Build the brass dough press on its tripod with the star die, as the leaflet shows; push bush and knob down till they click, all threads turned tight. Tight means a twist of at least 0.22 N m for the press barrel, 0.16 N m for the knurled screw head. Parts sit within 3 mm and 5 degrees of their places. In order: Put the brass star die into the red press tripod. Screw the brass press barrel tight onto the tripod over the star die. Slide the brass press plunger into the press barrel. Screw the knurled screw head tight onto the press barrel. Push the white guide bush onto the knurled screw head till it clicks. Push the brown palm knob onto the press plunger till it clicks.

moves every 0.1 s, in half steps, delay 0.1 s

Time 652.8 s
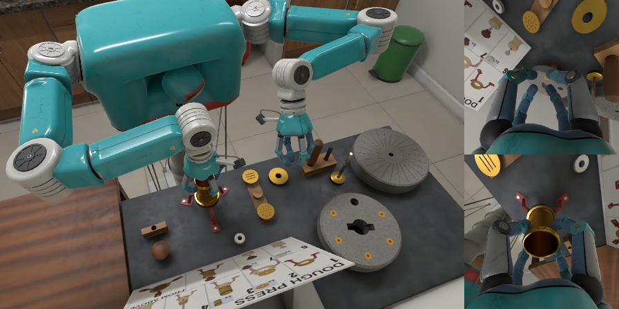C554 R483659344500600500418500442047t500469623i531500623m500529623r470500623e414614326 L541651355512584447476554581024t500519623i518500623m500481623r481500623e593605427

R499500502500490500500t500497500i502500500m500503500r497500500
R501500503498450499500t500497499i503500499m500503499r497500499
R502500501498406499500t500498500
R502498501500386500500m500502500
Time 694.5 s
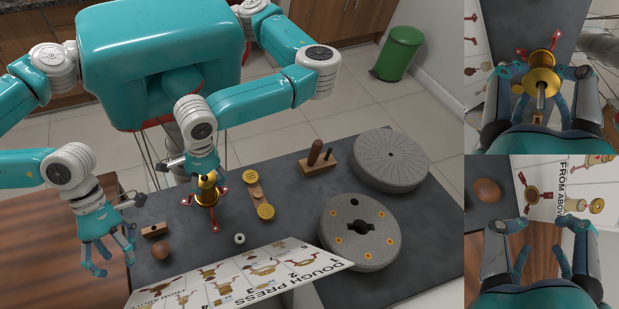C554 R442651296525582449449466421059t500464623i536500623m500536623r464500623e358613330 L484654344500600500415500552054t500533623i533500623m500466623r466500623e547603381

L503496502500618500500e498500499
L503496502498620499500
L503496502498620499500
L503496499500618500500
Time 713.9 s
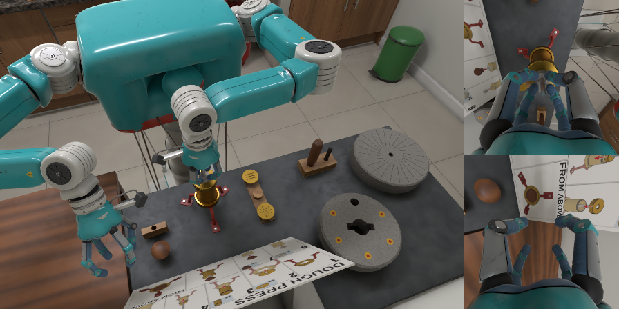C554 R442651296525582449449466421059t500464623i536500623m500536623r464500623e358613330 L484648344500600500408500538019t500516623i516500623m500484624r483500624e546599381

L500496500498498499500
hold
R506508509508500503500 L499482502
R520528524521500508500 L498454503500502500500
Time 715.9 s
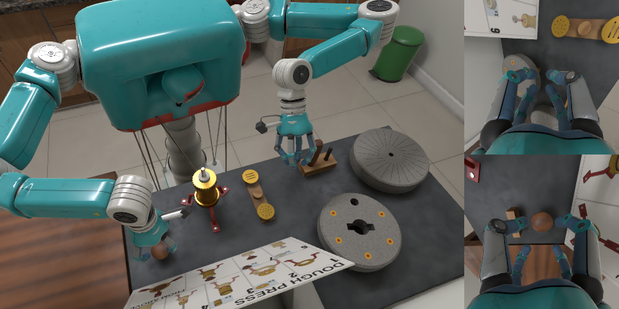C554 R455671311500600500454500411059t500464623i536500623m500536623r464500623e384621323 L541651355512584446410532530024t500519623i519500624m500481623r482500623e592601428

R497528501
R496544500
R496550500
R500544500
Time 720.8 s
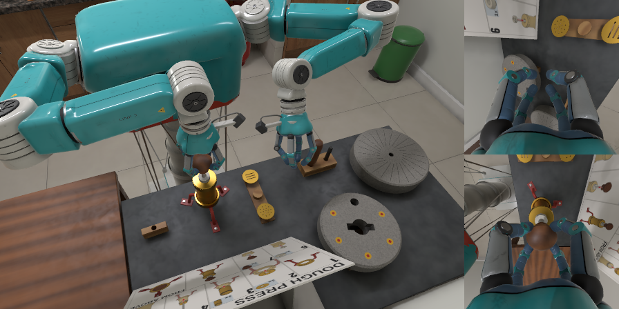C554 R484636344500600500454500411039t500474622i526500622m500527622r474500622e414591328 L541651355512584447410532529024t500519623i519500624m500481623r482500623e592601427

hold
hold
R499504502
R499510502
R499514502
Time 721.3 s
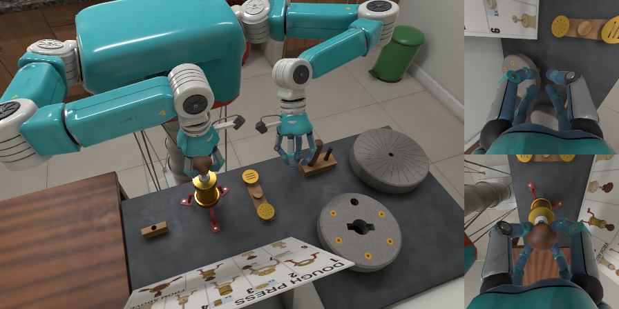C554 R484638344500600500454500411039t500474622i526500622m500527622r474500622e413592328 L541651355512584446410532529024t500519623i519500624m500481623r482500623e592601427

R499512502
R499512502
R500518500
R500522500
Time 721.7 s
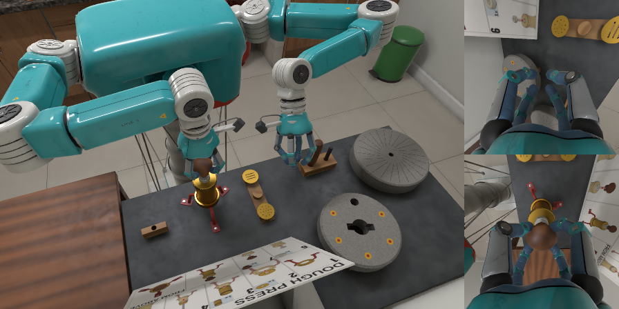C554 R484639344501600500454500411039t500474622i526500622m500526621r474500622e413593328 L541651355512584446410532529024t500519623i519500624m500481623r482500623e592601427

R500524500
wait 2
R498516499
R498506499
R500500500
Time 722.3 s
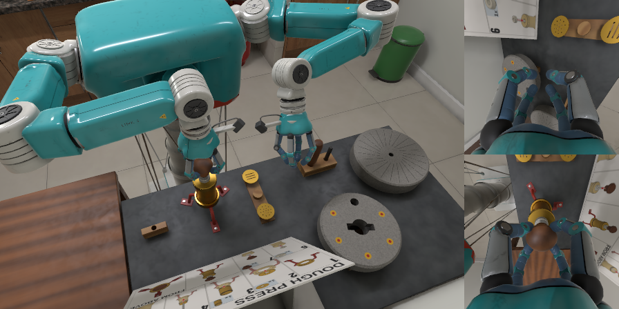C554 R484640344501600500454500411039t500474621i526500621m500526621r474500621e413593328 L541651355512584446410532529024t500519623i519500624m500481623r482500623e592601427

R499496502
R499496502
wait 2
Rt500514494i480500491m500480491r521500491
R499496502500498500500t500500499i499500500m500499500r501500500
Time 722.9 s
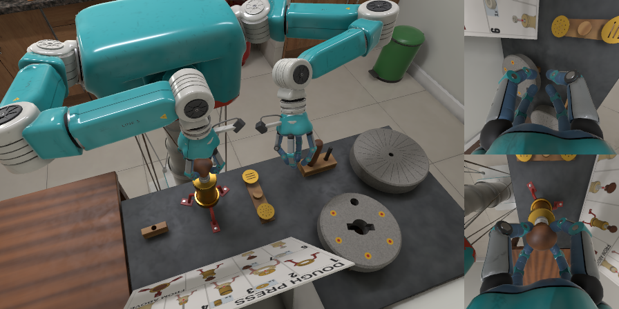C554 R484639344500600500454500411039t500474622i526500622m500527622r474500622e413593328 L541651355512584446410532529024t500519623i519500624m500481623r482500623e592601427

Rt500499500i501500500m500501500r499500500
R500492500t500498500i502500500m500502500r498500500
R499472502t500497500i503500500m500503500r497500500
R494448499497502498500t500494500i506500500m500505500r494500500
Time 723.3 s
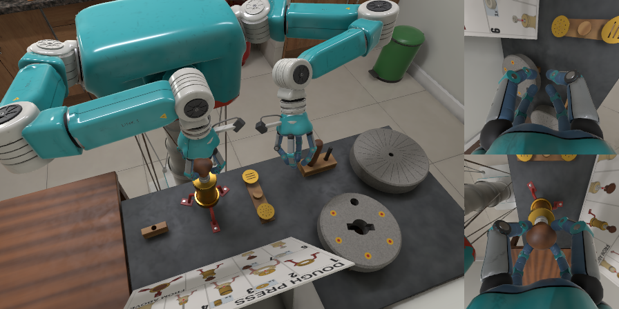C554 R484638344500600500454500411045t500471622i529500622m500529622r471500622e413593328 L541651355512584447410532529024t500519623i519500624m500481623r482500623e592601427

R472434485490502486500t500494501i507500501m500506501r494500501
R446438466481500474500t500495501
R420468447469500467500
R405502436461502464500
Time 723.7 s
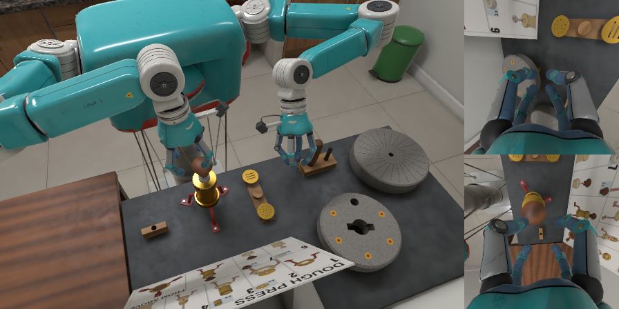C554 R473626336517598486453495412057t500465623i535500623m500535623r465500623e396587326 L541651355512584446410532529024t500519623i519500624m500481623r482500623e592601427

R402524434458502469500m500501500r499500500
R405532436458502476500e357526517
R412540438467502489500e383524526
R420544443479504503500e414522524
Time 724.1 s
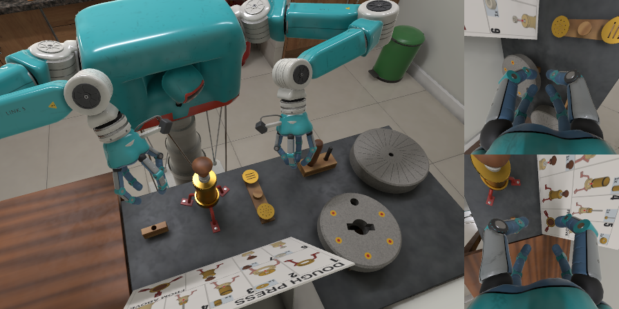C554 R453633322533585458450478416058t500465623i536500623m500536623r464500623e365593329 L541651355512584446410532529024t500519623i519500624m500481623r482500623e592601428

R439544457489504507500t500499500
R464536475494502506500
R483522489
hold
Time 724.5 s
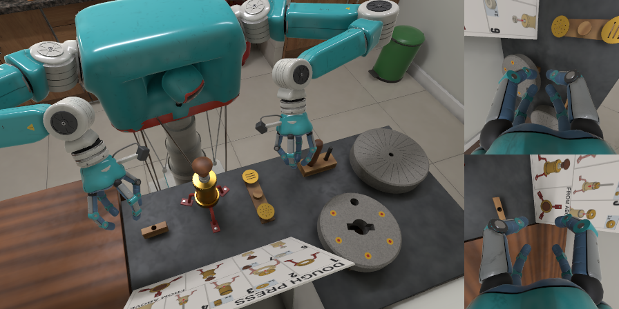C554 R444641315529584453450472418059t500464623i536500623m500536623r464500623e357597332 L541651355512584447410532529024t500519623i519500624m500481623r482500623e592601427

hold
hold
hold
hold
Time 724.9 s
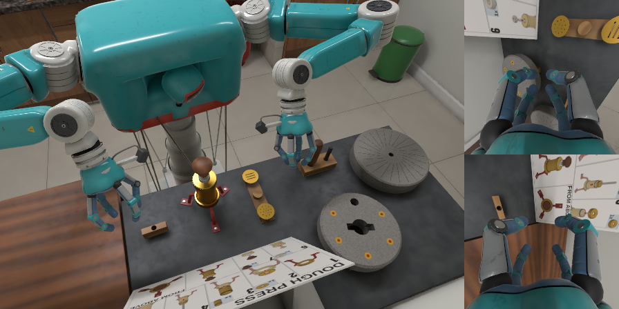C554 R444641315529584453450472418059t500464623i536500623m500536623r464500623e357597332 L541651355512584446410532529024t500519623i519500624m500481623r482500623e592601427

hold
hold
hold
hold
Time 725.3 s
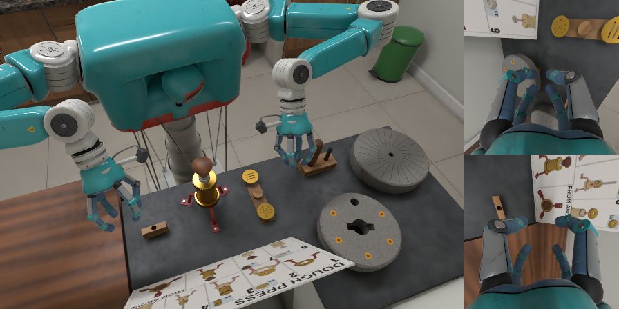C554 R444641315529584453449472418059t500464623i536500623m500536623r464500623e357597332 L541651355512584446410532529024t500519623i519500624m500481623r482500623e592601427

done
